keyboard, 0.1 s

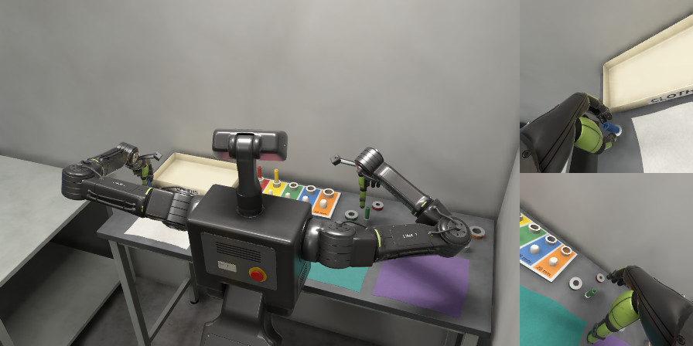R 297 1006 1305, 0 100 0, 36 0 93, 96, tips 15 -12 123, 21 106 124, 4 106 125, -13 107 122, -28 104 102. L -476 1110 1561, 1 100 -1, -3 -1 -100, 24, tips 15 -28 124, 23 -67 125, 7 -66 125, -9 -40 66, -21 -39 59. Base. Camera 1172, -3 57 82, 100 5 0

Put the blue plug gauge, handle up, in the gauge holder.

L> x7 thumb 0 -2 0 index 0 3 0 middle 0 3 0
